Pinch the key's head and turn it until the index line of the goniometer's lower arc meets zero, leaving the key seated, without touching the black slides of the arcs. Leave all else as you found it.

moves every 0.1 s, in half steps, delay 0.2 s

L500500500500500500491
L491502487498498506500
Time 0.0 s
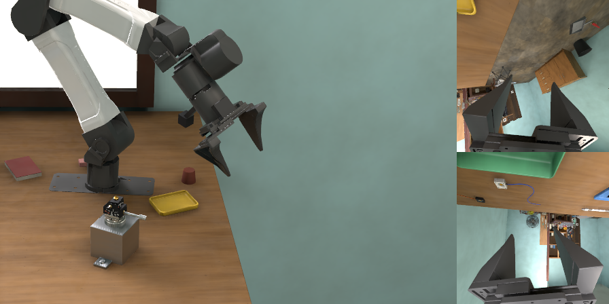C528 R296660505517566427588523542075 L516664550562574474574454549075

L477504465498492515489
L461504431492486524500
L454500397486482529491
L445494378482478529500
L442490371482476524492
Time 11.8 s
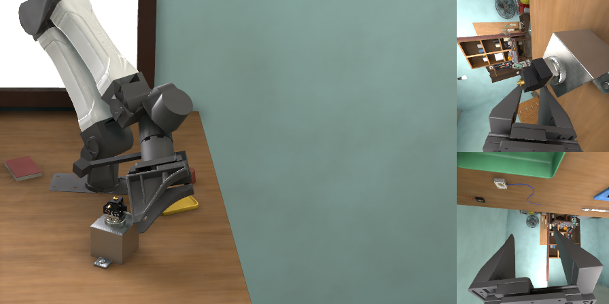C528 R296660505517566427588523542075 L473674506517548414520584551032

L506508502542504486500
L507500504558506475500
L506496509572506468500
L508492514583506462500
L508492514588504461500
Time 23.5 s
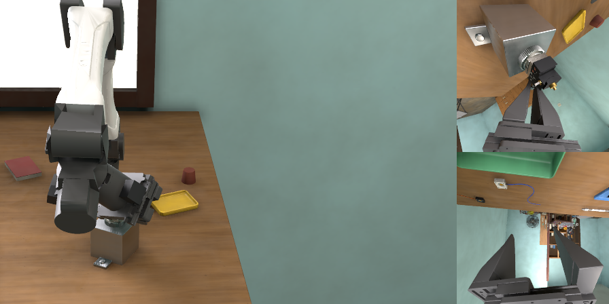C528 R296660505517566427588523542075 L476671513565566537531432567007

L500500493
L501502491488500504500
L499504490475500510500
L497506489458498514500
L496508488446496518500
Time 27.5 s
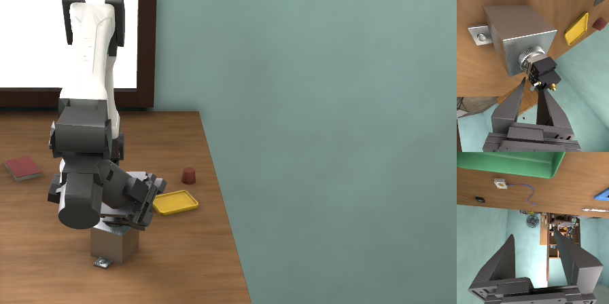C528 R296660505517566427588523542075 L476671513564567537531433568007

L500500493499502497497
hold
L500502493498500499500
L500502493489500503500
L500504493476500508500
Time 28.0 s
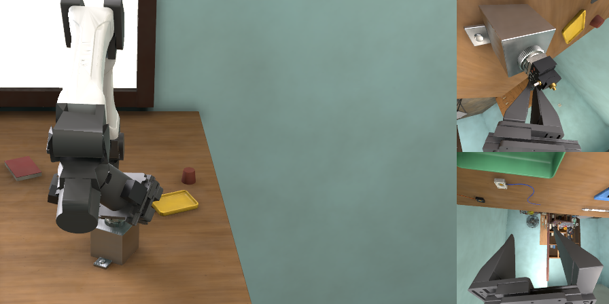C528 R296660505517566427588523542075 L476671513565567537531433567006

L496508491459498512500
L495510490448496519500
L493512489438498523500
L491512487429498526500
L490512486425498529500
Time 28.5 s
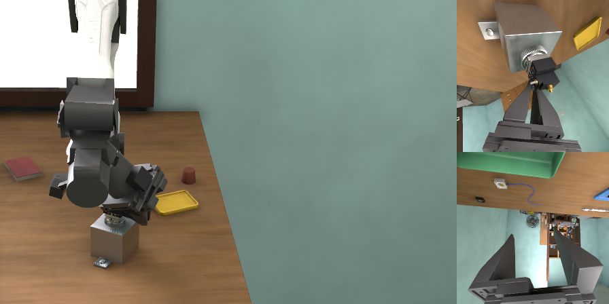C528 R297660505517566427588523542075 L476673512557580516536457583006

L487510487426500531500
L488508485429500531500
L489506484429502531500
L489506484429502531500
L489502484427502530500
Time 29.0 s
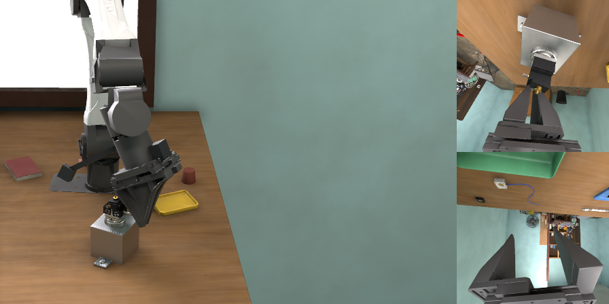C528 R296660505517566427588523542075 L475674510538586467538518591006

L491502485427500530500
L492500486430500529500
L491498487435500528500
L494498491447500524500
L493502496462500519500
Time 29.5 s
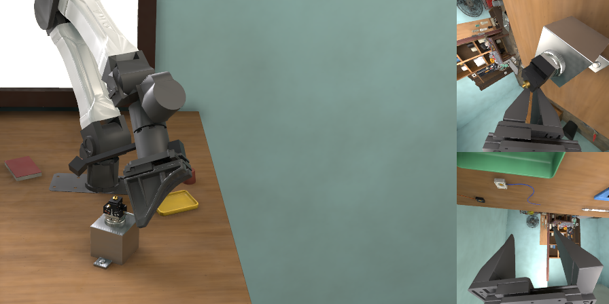C528 R296660505517566427588523542075 L473674507521562424527571565006

L494506498474500515529
L493508500
hold
L496506502500500504500
hold
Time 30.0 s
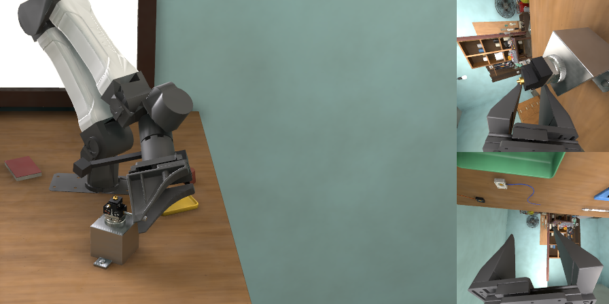C528 R296660505517566427588523542075 L473674506517548414520584551035

hold
hold
L508494503507498497504
L519486507516496493509
L525486509531490496500
L523498512545482504500
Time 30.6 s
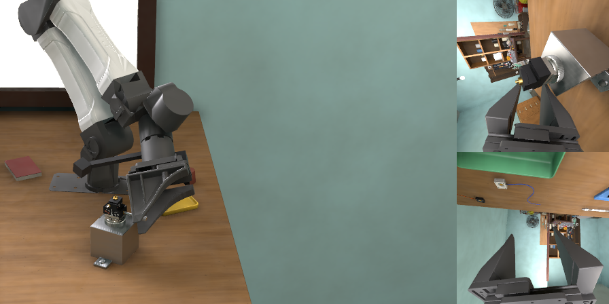C528 R296660505517566427588523542075 L474674507518551416520581554044

L521512511553470510500
L521520508554460508500
L525518506553450503500
L529510506550448496500
L531502508545448488500
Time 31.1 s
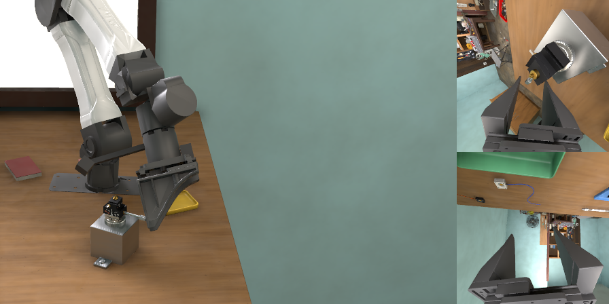C528 R296660505517566427588523542075 L479677510531581450498553585044

L528496508542456482500
L522494507533468478500
L516494501523480482500
L508494498513488487500
hold
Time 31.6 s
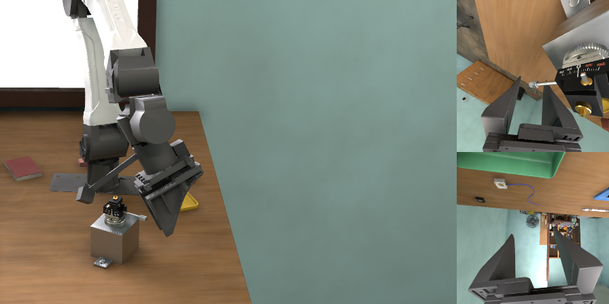C528 R296660505517566427588523542075 L484678512551585490473526593044

hold
L503496495
L507492493497500498505
L530466486487496494500
L558436475476492490507
L581404473466488486500
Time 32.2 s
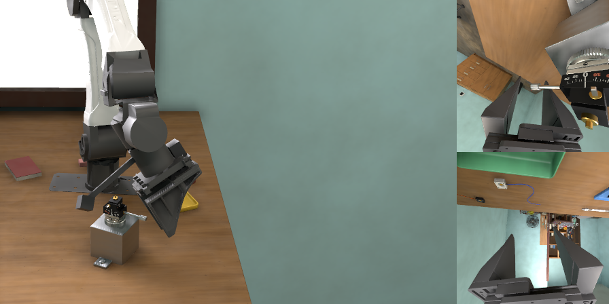C528 R296660505517566427588523542075 L485677512554584493472525593049

L589388476466488483514
L581392485470488481500
L566408489476490482500
L539440494
L519466496
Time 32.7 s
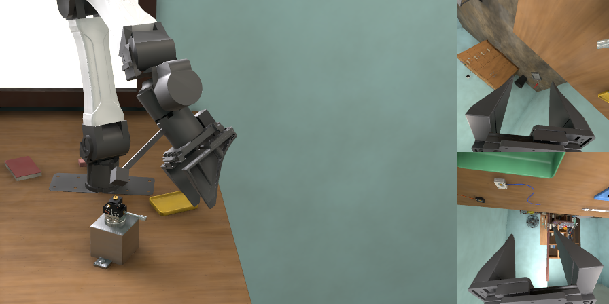C528 R296660505517566427588523542075 L502658508564575483468547582070

L508480495
hold
hold
hold
hold
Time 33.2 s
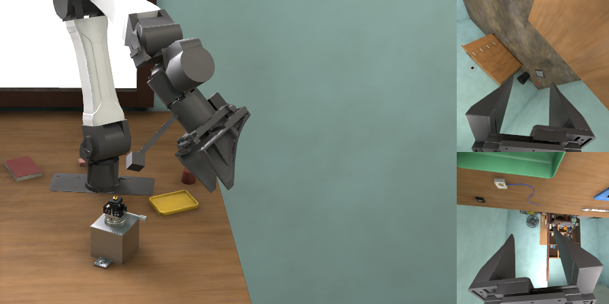C528 R296660505517566427588523542075 L505654508566573481467550580070

hold
hold
hold
hold
hold
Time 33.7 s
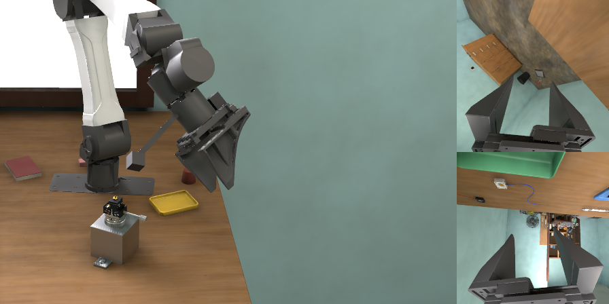C528 R296660505517566427588523542075 L505654508566573481467550580070

hold
hold
